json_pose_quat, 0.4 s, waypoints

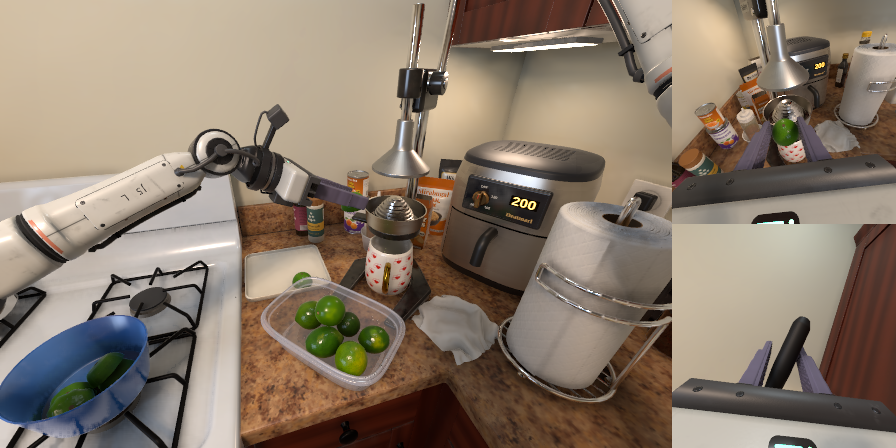R 778 -197 1609, 91 27 31, 22 -96 18, 44. L 660 -35 1167, 43 -80 -43, -88 -47 0, 48. Base. Head 0 29. Camera 161 0 1379, 88 0 -48, 0 -100 0
{"right": {"position": [0.778, -0.197, 1.609], "rotation": [0.038, -0.572, -0.139, -0.807], "gripper": 0.044}, "left": {"position": [0.660, -0.035, 1.167], "rotation": [0.275, 0.727, -0.433, 0.457], "gripper": 0.048}, "base": [0.000, 0.000, 0.000], "head": [-0.005, 0.498]}

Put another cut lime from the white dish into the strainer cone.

{"right": {"rotation": [0.038, -0.572, -0.142, -0.807]}, "left": {"position": [0.687, -0.106, 1.175], "rotation": [0.279, 0.722, -0.433, 0.461], "gripper": 0.046}}
